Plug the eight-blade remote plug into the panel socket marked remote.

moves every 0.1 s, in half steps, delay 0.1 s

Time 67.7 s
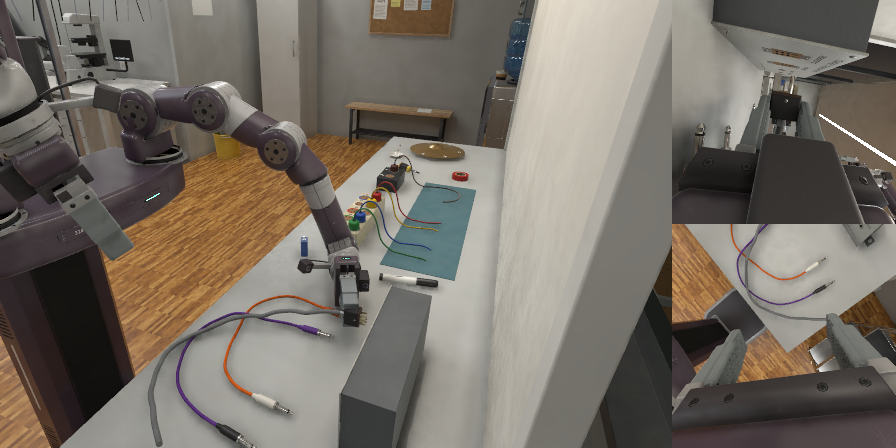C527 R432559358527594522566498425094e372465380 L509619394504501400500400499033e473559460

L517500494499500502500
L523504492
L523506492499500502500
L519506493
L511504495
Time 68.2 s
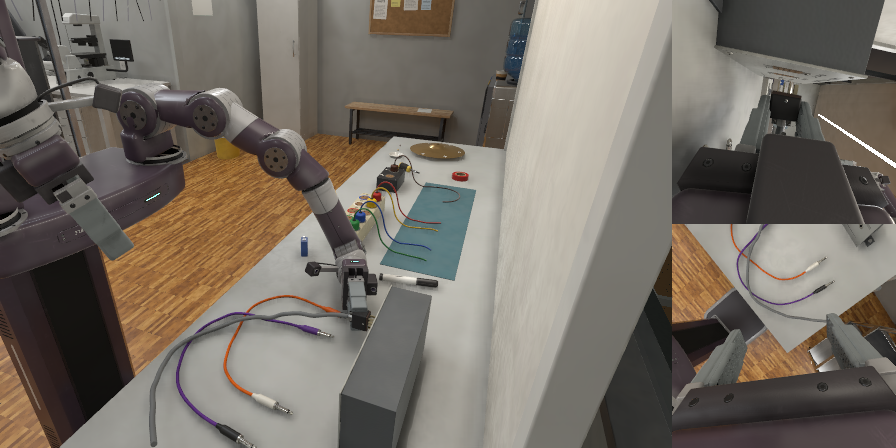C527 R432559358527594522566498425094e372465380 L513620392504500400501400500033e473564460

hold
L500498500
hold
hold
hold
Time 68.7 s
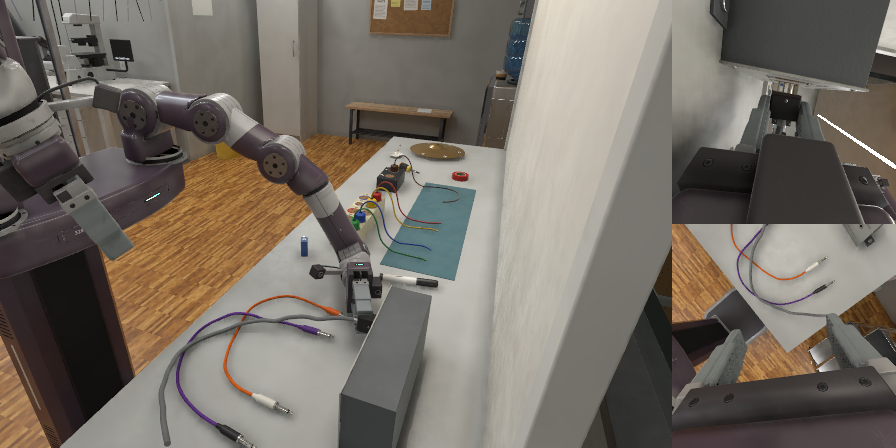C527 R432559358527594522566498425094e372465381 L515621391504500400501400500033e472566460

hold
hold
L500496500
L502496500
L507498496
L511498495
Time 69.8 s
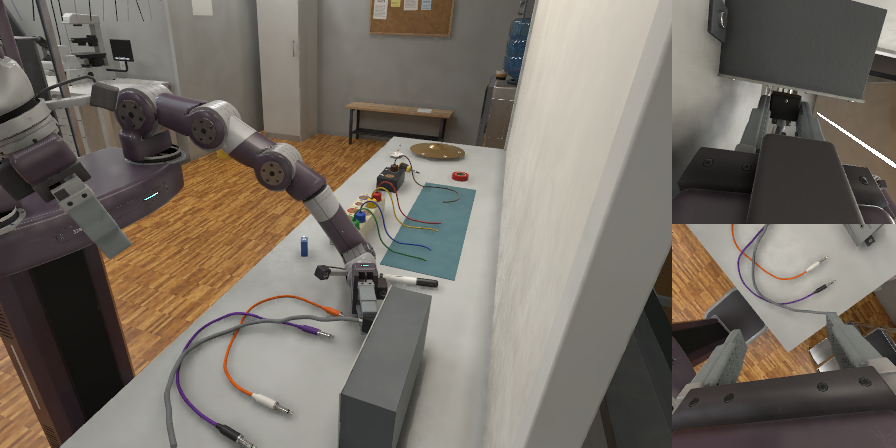C527 R431559359528594522566498425094e372465380 L517621391502499400501400501033e471571460

L530498487
L528498487
hold
hold
hold
L511498495
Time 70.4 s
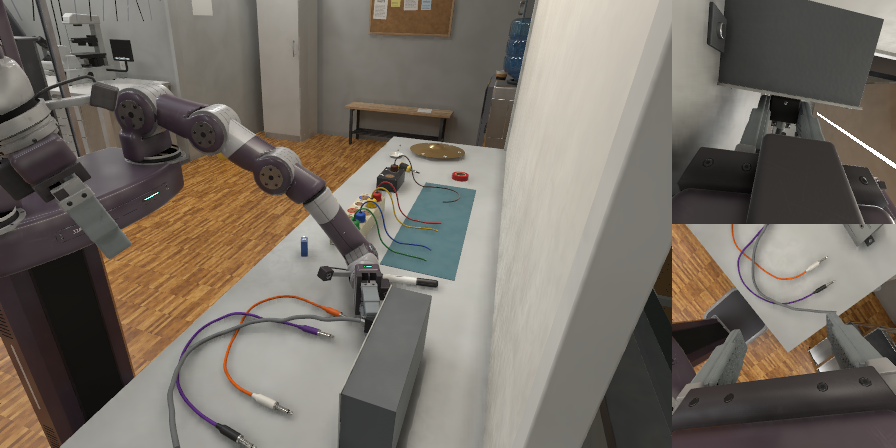C527 R431559359528594522566498425094e372465380 L519621390503499400501400501033e471573460

L501498498502494500514
L500498498
hold
hold
hold
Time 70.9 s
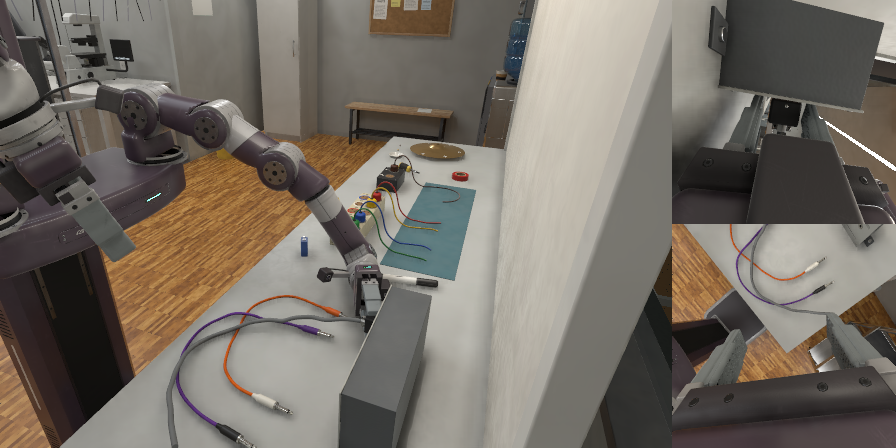C527 R433560358527594522566499425094e372465380 L519621389505500400501400500047e472570459

L485498506507500496500
L477500508515500494500
L473498509520500491500
L473500509522500490500
L471498509518500491500
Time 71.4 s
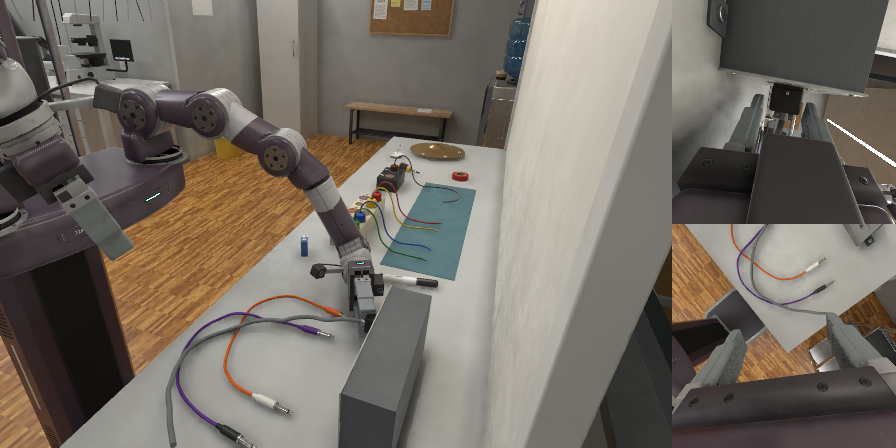C527 R432559358527594522566498425094e372465380 L516621391506508401497400492047e473560459

L471498507513502495500
L481498505
L492498502
hold
L498496500500500500460
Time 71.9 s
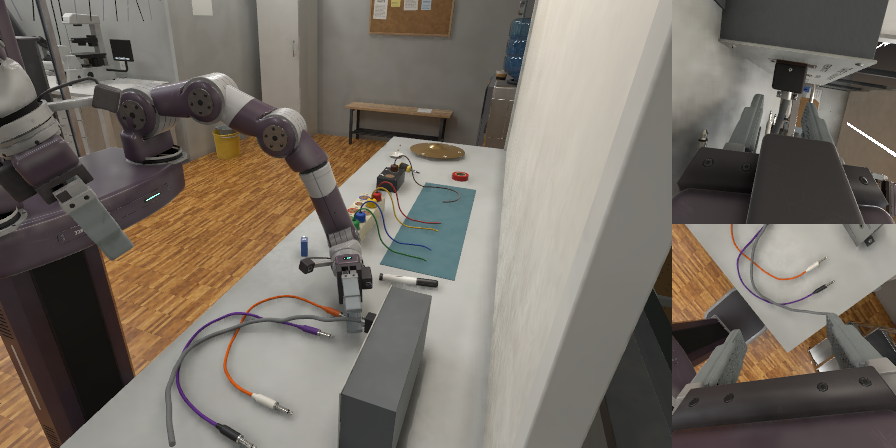C527 R432559358527594522566498425094e372465380 L511621392507518402493402482047e473551459

L498498500500500500460
L498498500500500500460
L499502502502500500483
L499502496
L506500492
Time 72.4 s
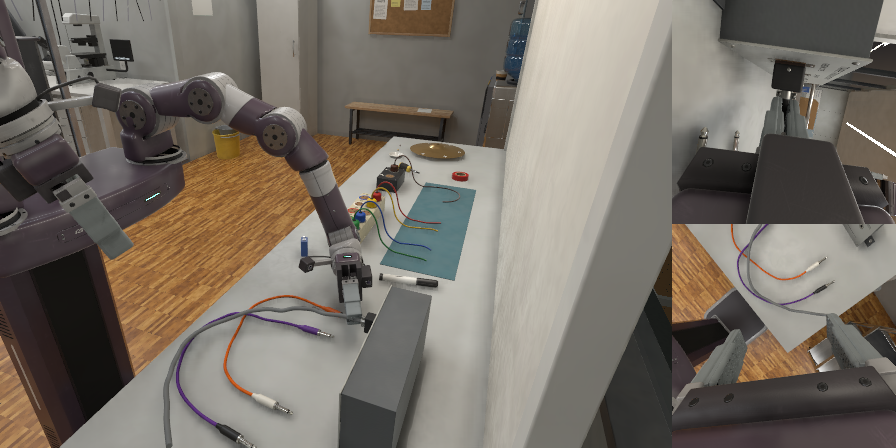C527 R432559359527594522566498425094e372465380 L511621393507518402492402482007e473551459

L514500490500500502500
L520498489
L526498488
hold
hold
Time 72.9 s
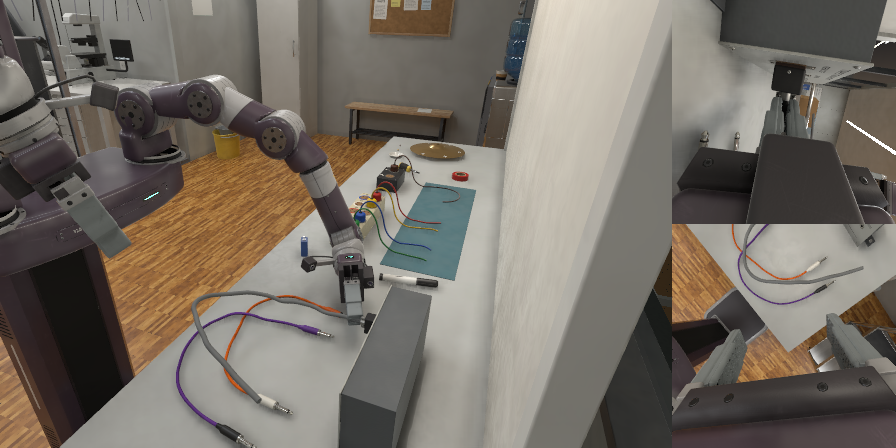C527 R431559359528594522566498425094e372465380 L511621393505518402493402482007e473553459

hold
hold
L523500486
hold
hold
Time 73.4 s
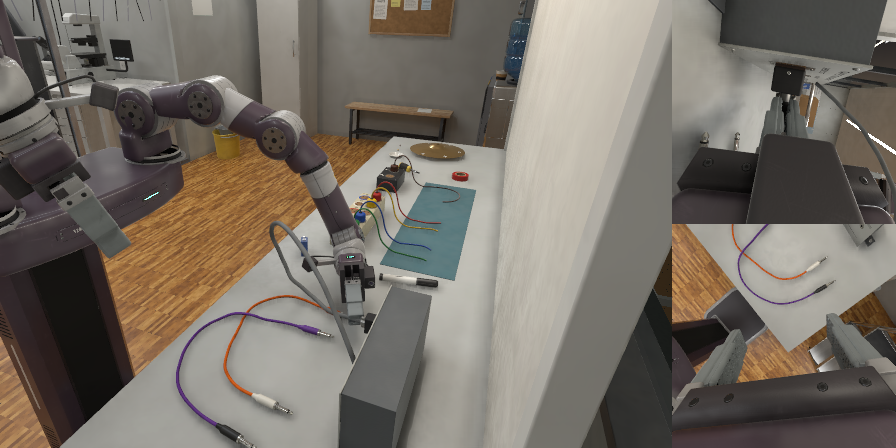C527 R431559359528594522566498425094e372465380 L511621393504518402493402482007e474553459

hold
hold
hold
hold
hold
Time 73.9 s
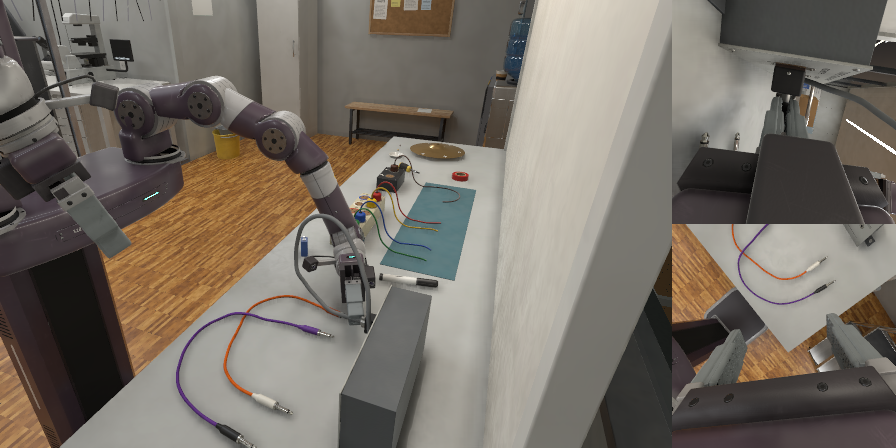C527 R431559359528594522566498425094e372465380 L512621393504517402493402482007e474554459

hold
hold
hold
hold
hold
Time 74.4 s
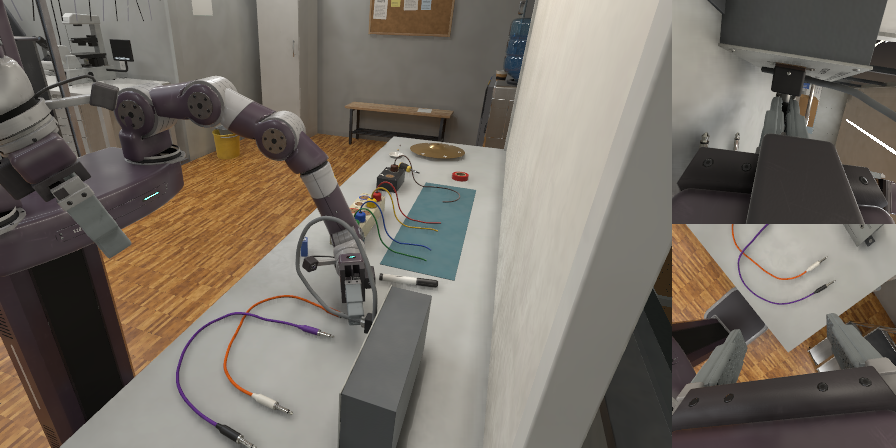C527 R431559359528594522566498425094e372465380 L512621393504517402493402482007e474554459

L512500489
L502500493
L497500495
L495500495
L495500495
hold
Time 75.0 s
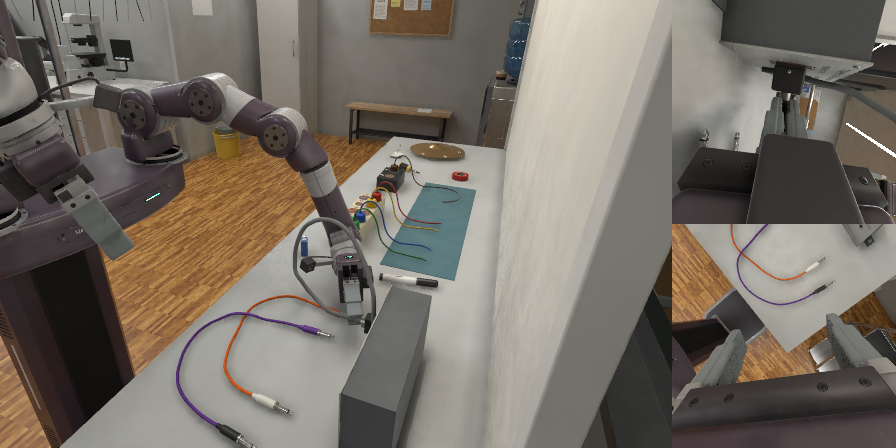C527 R432559358527594522566498425094e372465380 L511621393507518402493402482007e473551459

hold
hold
hold
hold
hold
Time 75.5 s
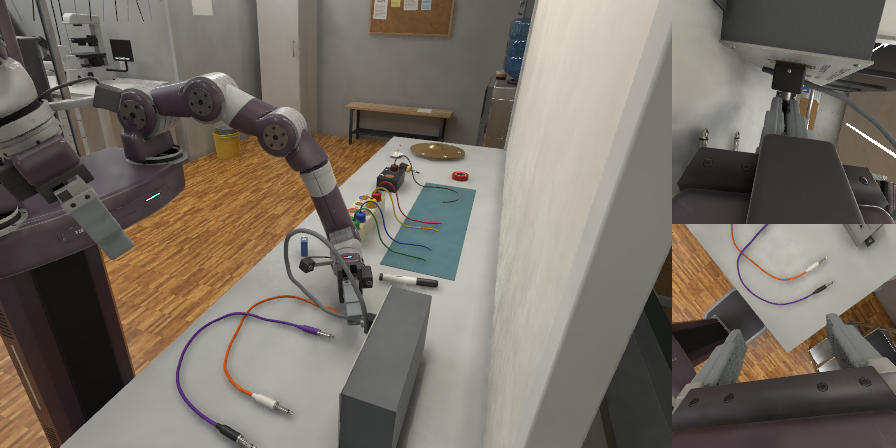C527 R432559358527594522566498425094e372465380 L511621393507518402493402482007e473551459

L497498497
hold
hold
hold
hold
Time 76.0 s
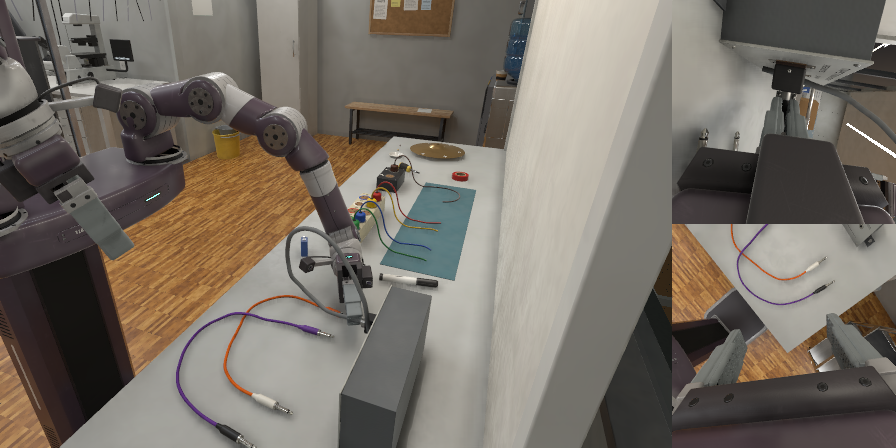C527 R432559358527594522566498425094e372465380 L511621393507518402493402482007e473551459

hold
L497500497500500500526
hold
hold
hold
L498496499
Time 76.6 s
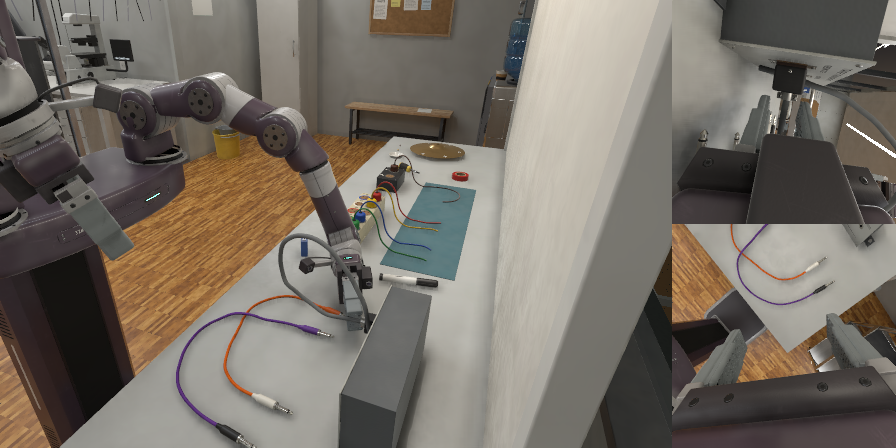C527 R432559358527594522566498424094e372465380 L511621392507518402493402482033e473551459

L499496494
L501498494500502500467
hold
hold
hold
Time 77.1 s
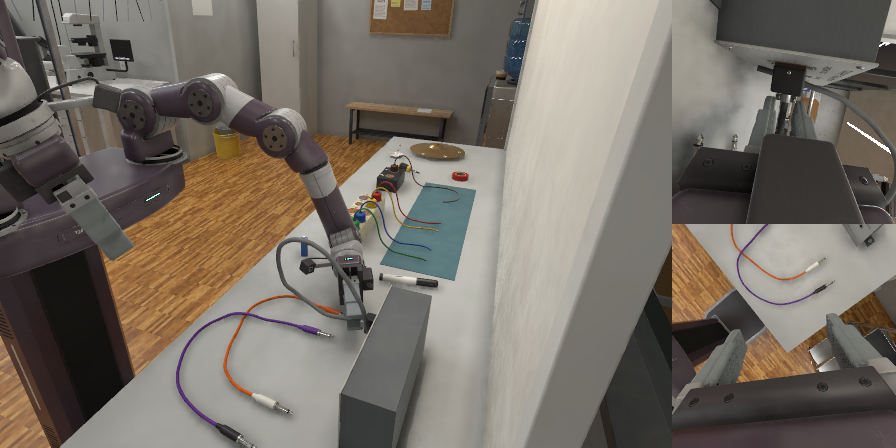C527 R432559358527594522566498425094e372465380 L511621391506518402493402482022e473551458

hold
hold
hold
hold
L508496498
L513496495
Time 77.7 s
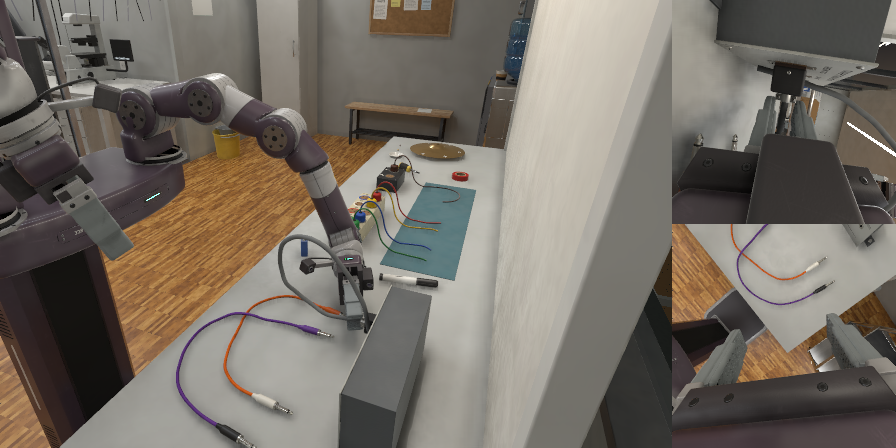C527 R432559358527594522566498425094e372465380 L511621391506518402493402481022e473551458

L519496493
L521496493500496498500
L523496492
hold
L508496498
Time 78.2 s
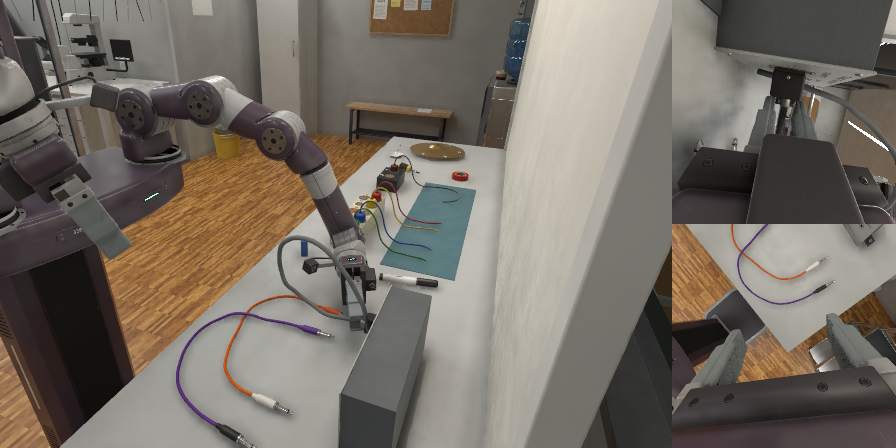C527 R431559358528594522566498425094e372465380 L512621391505519402493402481022e473553458

L498496500
L490496502
L485496506
L485496506
hold
